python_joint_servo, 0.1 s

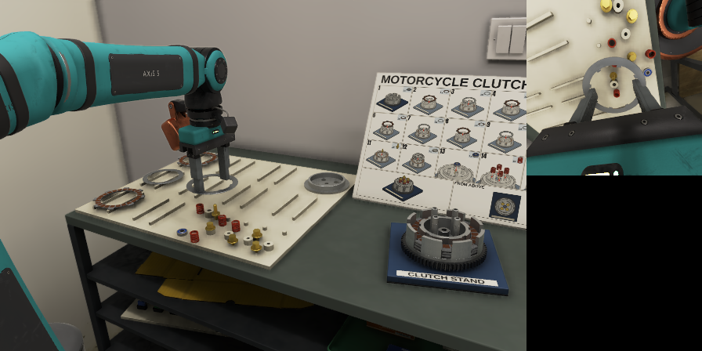R joints 3 -17 115 0 82 -74, 479 -20 963, 0 1 -100, -95 32 0, 63. Camera -292 -443 1312, 86 35 -37, 35 -94 -6
arm.servo_j([0.053, -0.299, 2.013, 0.008, 1.427, -1.298])
arm.gripper.move(0.063)

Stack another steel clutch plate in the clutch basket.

arm.servo_j([0.234, -0.285, 1.998, -0.002, 1.430, -1.478])
arm.gripper.move(0.067)
